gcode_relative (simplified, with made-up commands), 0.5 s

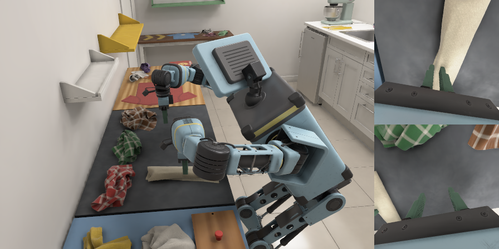R 521 -227 944, -2 -2 -100, 0 -100 2, 56. L 446 81 850, 0 -1 -100, -9 -100 1, 14. Base. Camera 476 1108 1600, -4 -88 -46, -100 7 -4

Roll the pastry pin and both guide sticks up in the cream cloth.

T2 G91 G1 X0.0 Y-1.2 Z6.5
